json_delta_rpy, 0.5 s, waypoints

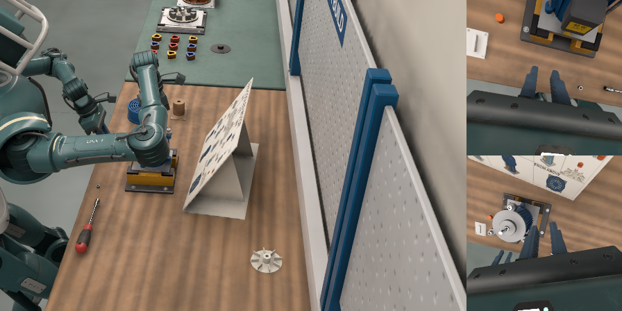R 451 -136 258, 21 -2 -98, -8 -100 0, 20. L 353 64 99, 38 -21 -90, -50 -86 -1, 23. Base. Camera -164 -1517 1211, 44 69 -57, 86 -50 6

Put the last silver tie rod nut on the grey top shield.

{"right": {"position": {"x": -12.9, "y": -148.9, "z": -36.0}, "rotation": {"roll": -1.0, "pitch": -7.0, "yaw": -5.3}}, "left": {"position": {"x": -90.8, "y": -66.4, "z": -45.9}, "rotation": {"roll": 0.7, "pitch": 1.5, "yaw": -16.3}}, "base": {"forward": 0.0, "left": 0.1, "turn_left": 0.0}}
